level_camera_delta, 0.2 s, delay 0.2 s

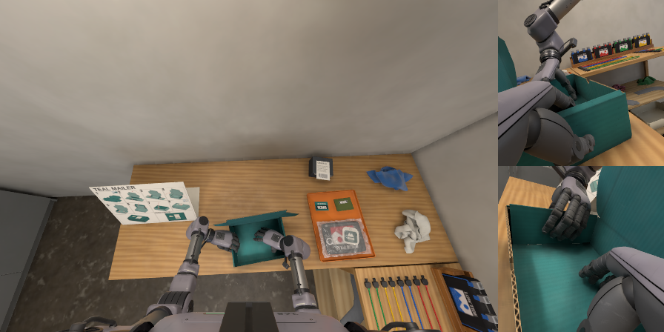R 84 975 -67, -22 95 -21, -82 -6 57, 96, tips 17 -8 123, 26 105 125, 5 106 125, -16 107 122, -40 102 103. L -89 958 -91, 34 84 -42, -93 36 -5, 9, tips 22 -45 122, 23 -70 125, 5 -68 124, -13 -67 121, -33 -72 109. Base. Head 0 69. Camera 1793, 0 93 36, 100 0 0

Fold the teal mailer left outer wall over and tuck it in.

R500501499500500500500t499501501i501501500m500500500r500500500l500500500 L500511500498499499491t497495498i500503499m500499500r500499500l499500500 B500500500 E500500
